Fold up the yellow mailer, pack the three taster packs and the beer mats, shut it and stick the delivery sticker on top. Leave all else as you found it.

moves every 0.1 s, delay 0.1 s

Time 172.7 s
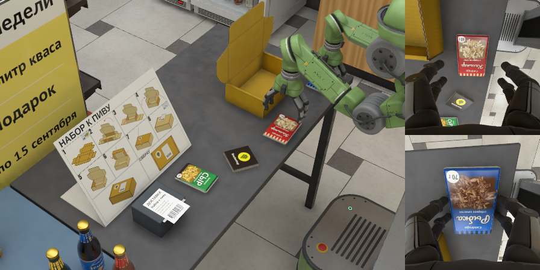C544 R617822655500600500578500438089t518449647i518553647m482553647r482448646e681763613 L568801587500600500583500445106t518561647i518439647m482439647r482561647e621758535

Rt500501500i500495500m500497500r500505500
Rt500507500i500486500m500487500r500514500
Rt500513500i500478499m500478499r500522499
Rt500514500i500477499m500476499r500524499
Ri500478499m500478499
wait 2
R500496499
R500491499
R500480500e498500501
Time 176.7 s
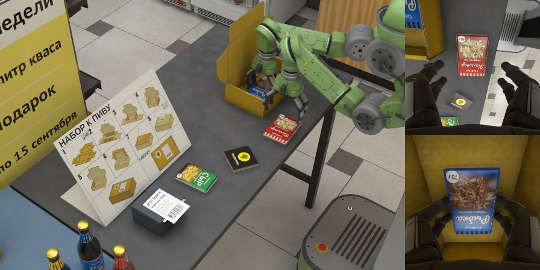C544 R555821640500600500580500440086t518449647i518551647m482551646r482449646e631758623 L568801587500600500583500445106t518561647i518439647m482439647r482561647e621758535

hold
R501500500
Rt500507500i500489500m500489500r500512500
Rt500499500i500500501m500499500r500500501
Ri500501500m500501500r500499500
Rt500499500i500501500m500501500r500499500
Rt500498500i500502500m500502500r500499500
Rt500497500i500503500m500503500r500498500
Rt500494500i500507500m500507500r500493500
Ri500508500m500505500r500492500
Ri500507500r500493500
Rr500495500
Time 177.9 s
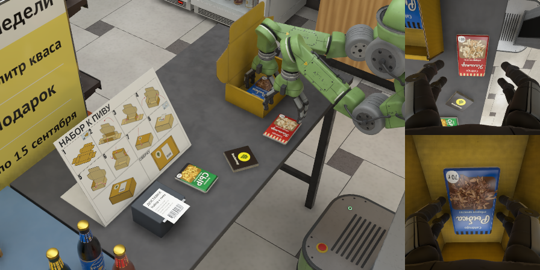C544 R555821640500600500580500440102t518442647i518559647m482558647r482441647e631758623 L568801587500600500583500445106t518561647i518439647m482439647r482561647e621758535

Rr500499500
Ri500498500r500502500
R501498500i500497500r500503500
R501496500r500503500
R501485500
R502467499
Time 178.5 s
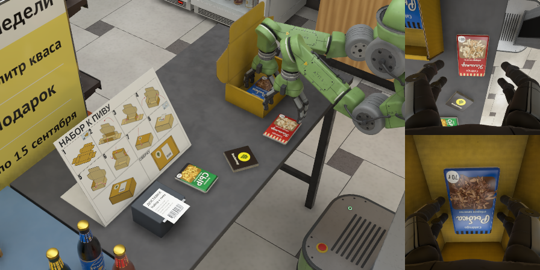C544 R555820640500600500580500440102t518441647i518559647m482558647r482441647e631758623 L567801587500600500583500445106t518561647i518439647m482439647r482561647e621758535

R503455498
R503452498
R510461507
R524477523
R534490534e522496511 Le499501501
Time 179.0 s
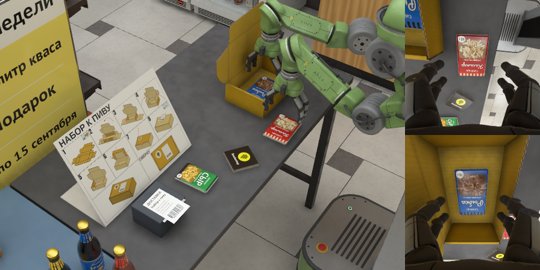C544 R558799642499600500580501440102t518441647i518559647m482558647r482442647e634751625 L567801586500600500583500445106t518561647i518439647m482439647r482561647e621758535

R537494538
R537494538
R537495539
R535494539
R532495541501500499500
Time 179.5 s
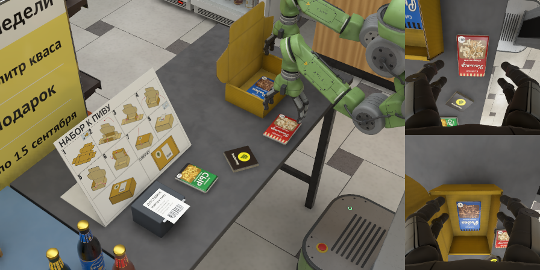C544 R577796662499600500580501440102t518441647i518559647m482558647r482442647e647751630 L568801587500600500583500445106t518561647i518439647m482439647r482561647e621759535

R526495545501500500500
R520496548502500501500
R515496550503500502500
R512497550503500503500
R511498549503500503500
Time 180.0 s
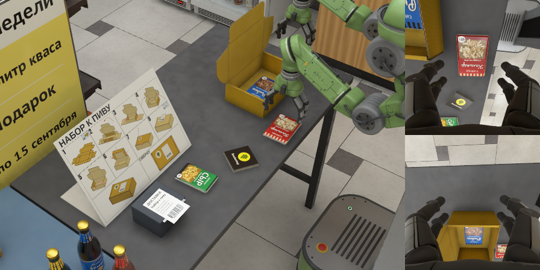C544 R589794688497600502580504440102t518441647i518559647m482558647r482442647e649749640 L568801587500600500583500445106t518561647i518439647m482439647r482561647e621759535

R510497547503500503500
R508497536
R505498519
R502499506
hold
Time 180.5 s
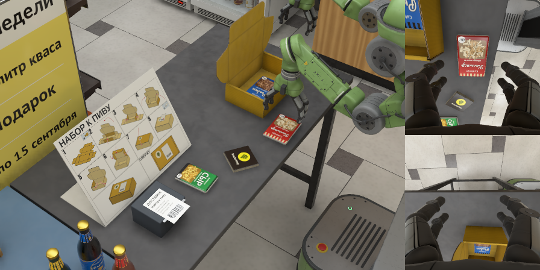C544 R592793706494600504580508440102t518441647i518559647m482558647r482442647e648747648 L568801587500600500583500445106t518561647i518439647m482439647r482561647e621759535

R500499499
hold
hold
L501523501t500493500i500504500m500504500r500496500
L502544503
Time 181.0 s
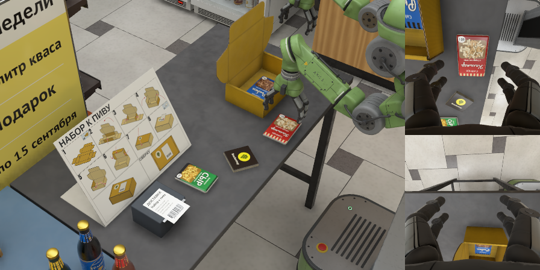C544 R592793706494600505580508440102t518441647i518559647m482558647r482442647e648747648 L567802587500600500583500445105t518561647i518439647m482439647r482561647e621760535

L502546502i500504500m500504500r500496500
L501536500i500504500m500504500r500496500
L501523499500500501500i500505500m500504500r500496500
L501512499i500505500m500505500r500496500
Lt500498500i500505500m500505500r500496500
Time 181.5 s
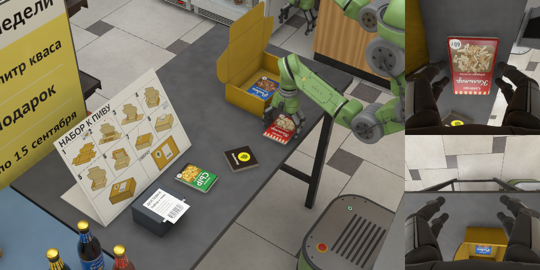C544 R592793706494600505580508440102t518441647i518559647m482558647r482442647e648747648 L568821588500600499583499445092t518554647i518446647m482446647r482554647e622768534

L501501499t500497500i500505500m500505500r500496500
Lt500497500i500505500m500505500r500496500
Lt500499500i500504500m500504500
Lt500493500i500512500m500512500r500488500
Lt500487500i500520499m500520499r500479499
Lt500485500i500523499m500522499r500477499
Li500522499m500522499
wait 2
L500497500
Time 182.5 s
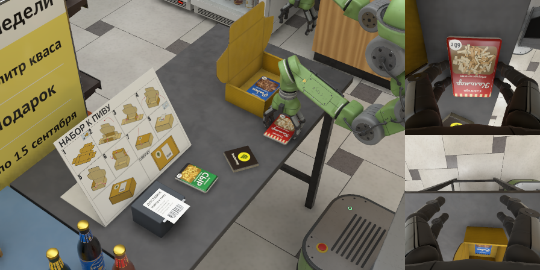C544 R592793706494600505580508440102t518441647i518559647m482558647r482442647e648747648 L568822587500600500583500445085t518552647i518451647m482451647r482551647e623768533

L500491500
L501479499
L501469501
L497462511
L493461523
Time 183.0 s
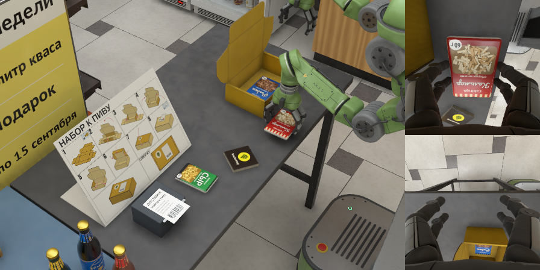C544 R592793706494600505580508440102t518441647i518559647m482558647r482442647e648747648 L568812588500600500583500445085t518552647i518451647m482451647r482551647e621763535

L491464531500501500500
L489469536500502500500
L485479540500502500500
L482489542501502500500
L479496542501502500500e472495537
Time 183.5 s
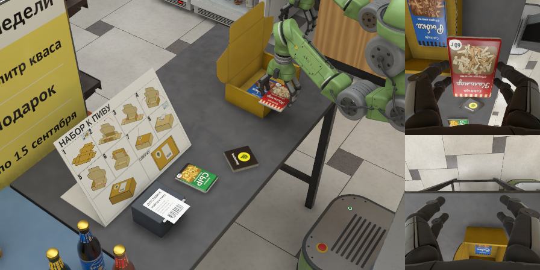C544 R592793706494600505580508440102t518441647i518559647m482558647r482442647e648747648 L561797607500600499582499443085t518552647i518451647m482451647r482551647e607753552

Re500498500 L478500543501502500500e472497539
Re500496500 L481502544501502500500e475497538
L486503545501502501500
L499506542
L510507538
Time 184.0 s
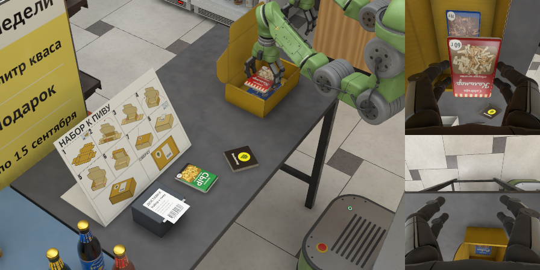C544 R592793707494600505580508440102t518441647i518559647m482558647r482442647e648747648 L552798631501600498580498440085t518552647i518451647m482451647r482551647e596750572

L511506524
L505503510
L502501502
hold
hold
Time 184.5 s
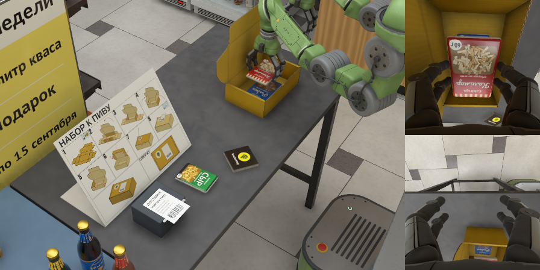C544 R592793706493600505580508440102t518441647i518559647m482558647r482442647e648747648 L555800641500600499580499440085t518552647i518451647m482451647r482551647e596750576

hold
hold
hold
L500499498
hold
L500499498
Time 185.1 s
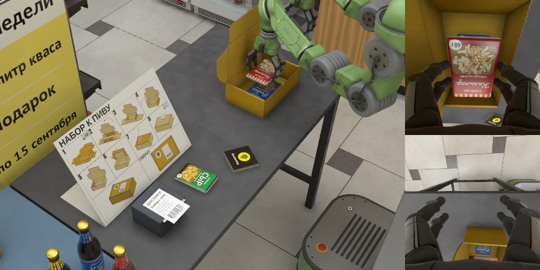C544 R592793706493600505580508440102t518441647i518559647m482558647r482442647e648747648 L555800640500600500580500440085t518552647i518451647m482451647r482551647e596750576

hold
hold
L509501510500501500500
L517505519
L514516514
L505527505
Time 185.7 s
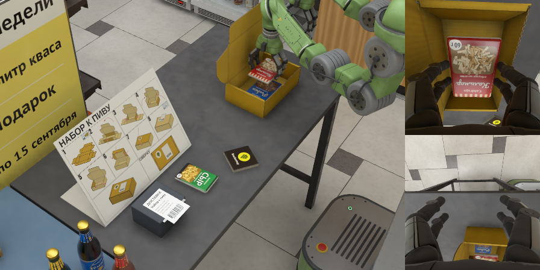C544 R592793706494600505580508440102t518441647i518559647m482558647r482442647e648747648 L559802646500600499579499439085t518552647i518451647m482451647r482551647e597750579

L501533499
L500532498
L500524498
L500513498
L500505498
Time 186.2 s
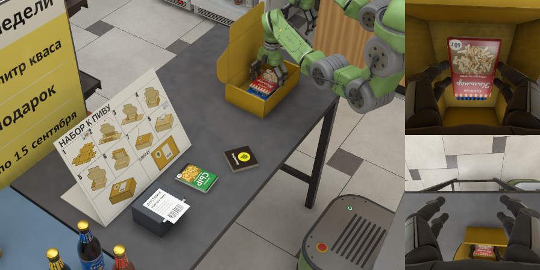C544 R592793706494600505580508440102t518441647i518559647m482558647r482442647e648747648 L560818646500600499579499439085t518552647i518451647m482451647r482551647e597756579

hold
L501500499
hold
Lt500490500i500516500m500516500r500483500
Lt500497500i500505500m500505500r500494500
Lt500501500i500499500m500499500r500501500
Lt500501500i500499500m500499500r500501500
Lt500502500i500499500m500499500r500502500
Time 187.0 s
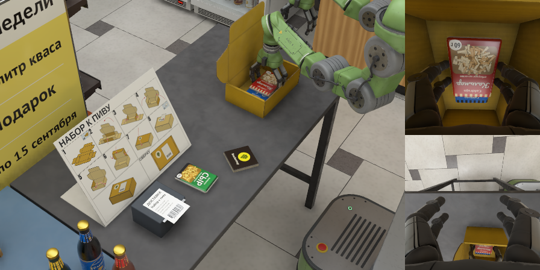C544 R592793706493600505580508440102t518441647i518559647m482558647r482442647e648747648 L560818646500600500579500439089t518554647i518449647m482449647r482554646e597756578

Lt500502500i500498500m500498500r500502500
Lt500505500i500494500m500494500r500505500
Li500493500m500494500r500505500
Li500495500r500503500
hold
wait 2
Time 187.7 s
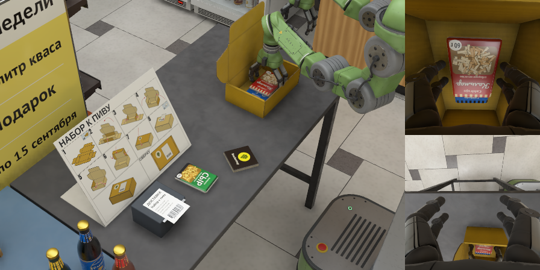C544 R592793706493600505580508440102t518441647i518559647m482558647r482442647e648747648 L560818646500600499579500439100t518559647i518442647m482443647r482558647e597756579

Lt500499500
L500497499
L501492498
L501479498
L502466498
L502459498
L501461494500501500500
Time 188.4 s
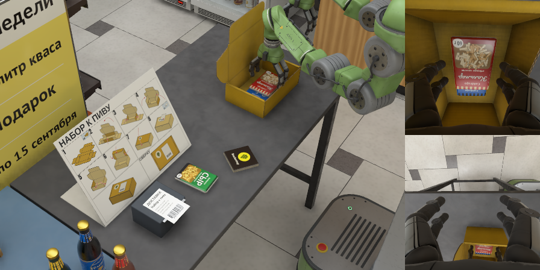C544 R592793706494600505580508440102t518441647i518559647m482558647r482442647e648747648 L560808646500600500579500439100t518558647i518442647m482443647r482558647e598751578

L491473479500507500500
L480486463500513500500
L475492454499516499500
L475493453499516499500
Re499499501 L476495453499516500500e496509478
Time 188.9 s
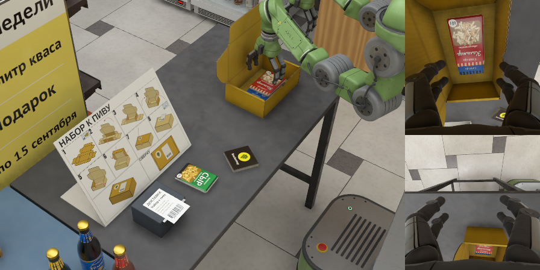C544 R592793706493600505580508440102t518441647i518559647m482558647r482442647e648747648 L552797631500600501567500425100t518558647i518442647m482443647r482558647e597751567

L477497452499516500500e496509478
Re499498501 L478498452499516500500e497509479
L479498452499516500500e498504480
L479500451499516500500e498502480
Re499504501 L479500451499516500500e499498481
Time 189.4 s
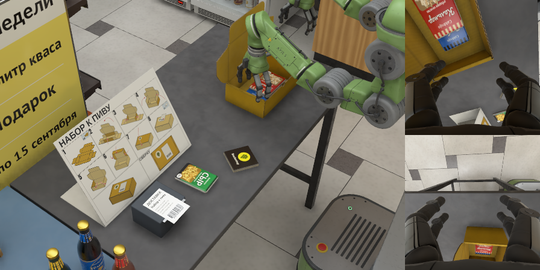C544 R592793706493600505580508440102t518441647i518559647m482558647r482442647e648746648 L540796606500600501542501409100t518558647i518442647m482443647r482558647e596754555

L479501451499516500500e498499483
L479500452499516500500e496500485
L478500453499516500500e494501487
L476501454499516501500e492501488
L475502455499516501500e489500489
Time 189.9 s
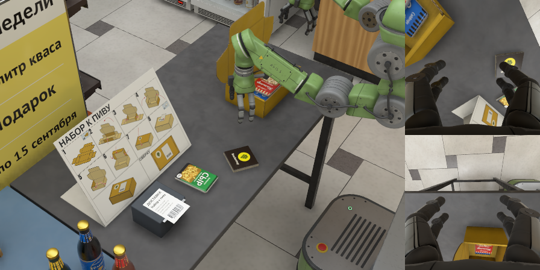C544 R592793706493600505580508440102t518441647i518559647m482558647r482442647e648747648 L528796580500600501512500401100t518558647i518442647m482443647r482558647e594755547

L473503456499516500500
L472503458500516500500
L471504458500516501500
L471504458499516501500
L471503458499516501500
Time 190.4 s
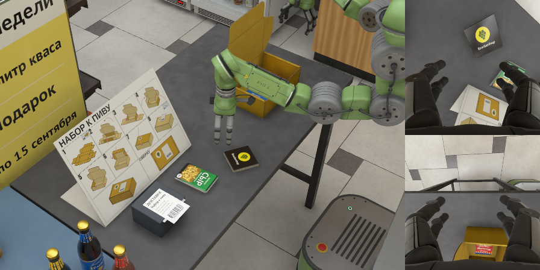C544 R592793706493600505580508440102t518441647i518559647m482558647r482442647e648747648 L512798557501600501482501402100t518558647i518442647m482443647r482558647e584756541

L471503459499516501500
L471503459500515501500
L472503460500515501500
L474503464499514502500
L484502477499509502500
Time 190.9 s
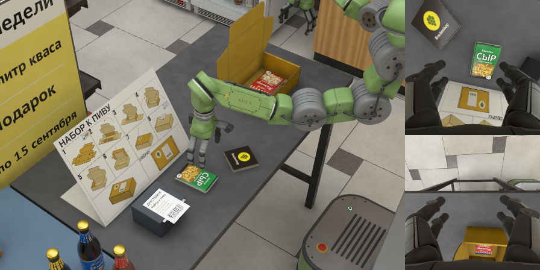C544 R592793706493600505580508440102t518441647i518559647m482558647r482442647e648747648 L496801535501600501454501411100t518558647i518442647m482443647r482558647e570755534

L493500490
L499498498499501501500
hold
L502499501
hold
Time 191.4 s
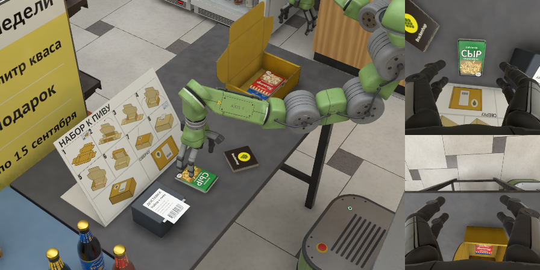C544 R592793706494600505580508440102t518441647i518559647m482558647r482442647e648747648 L493801531500600500449500414100t518558647i518442647m482443647r482558647e568755533

hold
hold
L501499501
hold
hold
hold
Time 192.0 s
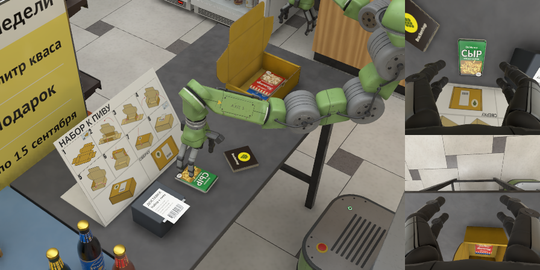C544 R592793706494600505580508440102t518441647i518559647m482558647r482442647e648747648 L493801531500600500449500414100t518558647i518442647m482443647r482558647e568755533

L502522500501501500500t500495500i500505500m500505500r500495500e503506500
L502544499
L502546499500501500500i500505500m500505500r500495500
L501534499i500505500m500505500r500495500
L502522500t500499500i500505500m500505500r500495500
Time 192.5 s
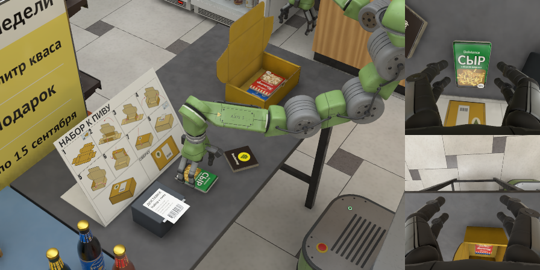C544 R592793706494600505580508440102t518441647i518559647m482558647r482442647e648747648 L493819531501600500448501415089t518553647i518448647m482448646r482552646e570760533

L502512500t500498500i500505500m500505500r500495500
L501504500t500497500i500505500m500505500r500495500
Lt500496500i500505500m500505499r500495500
Lt500496500i500505498m500505497r500495498
Lt500496500i500501499m500500501r500499500
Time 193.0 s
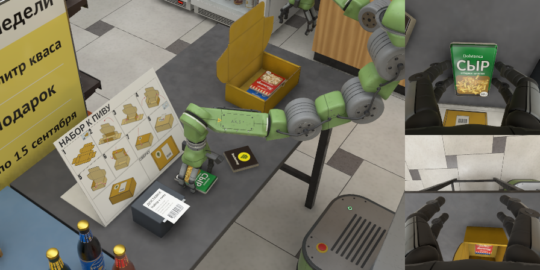C544 R592793706494600505580508440102t518441647i518559647m482558647r482442647e648747648 L493822531500600500448500415078t518549647i518454646m482454645r482548646e570762533

Lt501500500i500499500m500499501
Lt500496500i500511500m500512500r500490501
Lt500490499i500520498m500520497r500482499
Lt500485499i500525497m500525496r500476498
Li500522497m500522496r500475497
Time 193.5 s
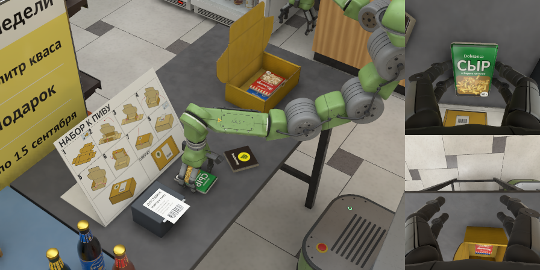C544 R592793706494600505580508440102t518441647i518559647m482558647r482442647e648747648 L493822531500600500448500415075t518547646i518457646m482457645r482547646e570762533

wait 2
L501496500
L501490500
L501479500
L503468502
L510460512
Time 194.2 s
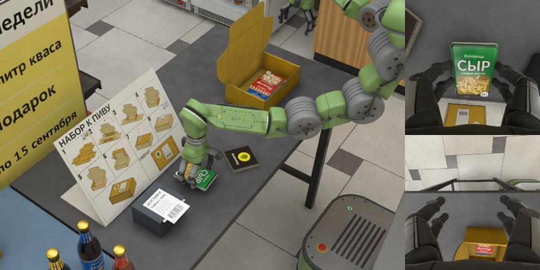C544 R592793706494600505580508440102t518441647i518559647m482558647r482442647e648747648 L493814531500600500448500415074t518547646i518457646m482457645r482547646e570759533

L518459524500499500500
R502499500500500501500 L526468534500492500500
L531480541500483499500
L533488544500479499500
R501500500 L533492545501478499500
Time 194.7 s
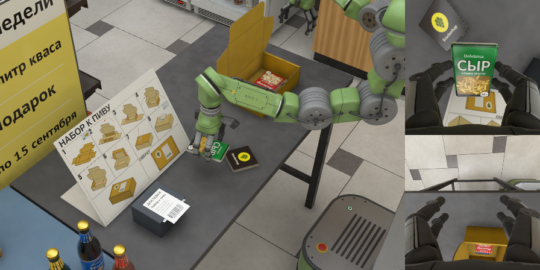C544 R592793706493600505580509440102t518441647i518559647m482558647r482442647e649747648 L506800549499600499466499406074t518547646i518457646m482457645r482547646e582756539

L534493545501478499500
L534493545501478499500
L533494546501478499500
L532495546501478498500
L530496548501477499500e511493512
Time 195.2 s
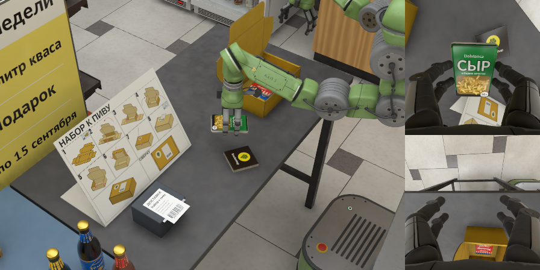C544 R592793706493600505580509440102t518441647i518559647m482558647r482442647e648747648 L524797573499600500507500400074t518547646i518457646m482457645r482547646e594752545

L528497549501477499500e508499514
L526499550501478499500e504499516
L524500550501478499500e501496517
L524500551501478499500
L523500551501478500500
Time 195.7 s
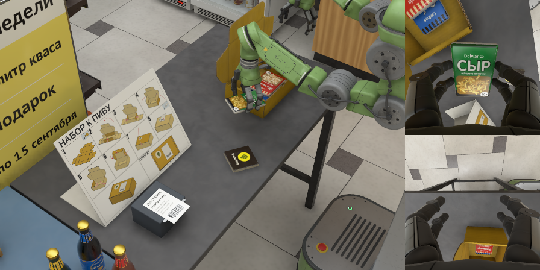C544 R592793706493600505580509440102t518441647i518559647m482558647r482442647e649747648 L537796600500600499547500412074t518547646i518457646m482457645r482547646e597749554

L523501551501478500500
L523501550501478500500
L523501550501479500500
L523502550501482500500
L522505548501489500500
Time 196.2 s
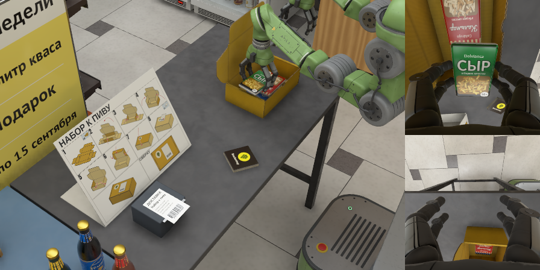C544 R592793706493600505580509440102t518441647i518559647m482558647r482442647e649747648 L549797627500600499577499436074t518547646i518457646m482457645r482547646e596744567

L520508543
L514506527
L507502512
hold
L500499499501500500500
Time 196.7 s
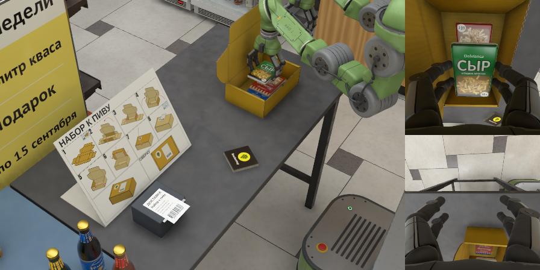C544 R592793707493600505580509440102t518441647i518559647m482558647r482442647e649747648 L556800641500600499579500439074t518547646i518457646m482457645r482547646e596743575

L500499498
hold
L501501500
L506508506
L510517510
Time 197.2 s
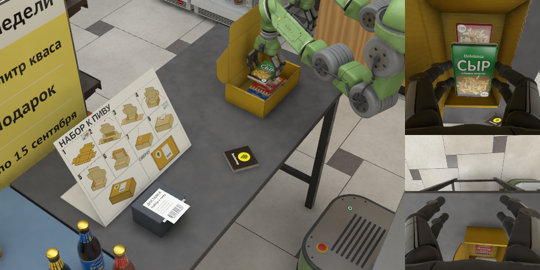C544 R592793706493600505580509440102t518441647i518559647m482558647r482442647e649747648 L556802642500600500579500439074t518547646i518457646m482457645r482547646e597743576

L508527508
L503531502
L500525499
L500514498
L500505498
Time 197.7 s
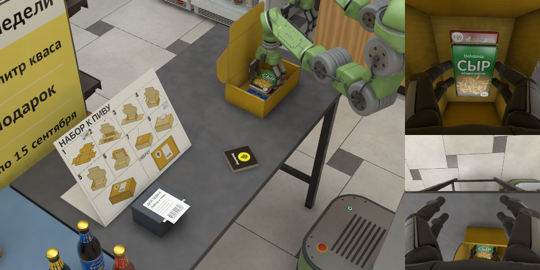C544 R592793707493600505580509440102t518441647i518559647m482558647r482442647e649747648 L558815644500600499579500439074t518547646i518457646m482457645r482547646e597748577

hold
L501500499
hold
Lt500489500i500516499m500516499r500482499
Lt500496500i500505500m500506500r500494500
Lt500501500i500500501m500500501r500501500
